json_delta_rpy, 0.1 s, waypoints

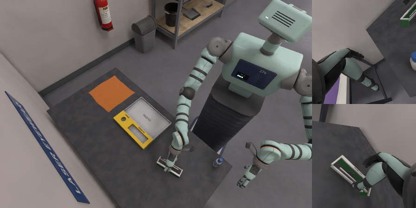R 638 -138 84, 0 0 -100, 100 4 0, 59, tips 13 3 104, 18 74 105, 4 75 105. L 499 197 158, 0 0 -100, -100 1 0, 81, tips 13 10 103, 18 -89 104, 3 -90 105. Base. Camera 890 -89 1083, -46 -28 -84, -55 83 2

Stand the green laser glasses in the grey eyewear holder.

{"right": {"position": {"x": 0.2, "y": -0.2, "z": -14.6}, "rotation": {"roll": 0.1, "pitch": 0.2, "yaw": 0.0}, "grip": 0.68, "thumb": {"thumb_x": -0.1, "thumb_y": 2.0, "thumb_z": 0.0}, "index": {"index_x": 0.0, "index_y": -1.7, "index_z": 0.0}, "middle": {"middle_x": 0.0, "middle_y": -1.6, "middle_z": 0.0}}, "left": {"position": {"x": 0.1, "y": 0.1, "z": -0.1}, "rotation": {"roll": 0.1, "pitch": 0.3, "yaw": 0.6}}, "base": {"forward": 0.2, "left": -0.8, "turn_left": 0.0}}
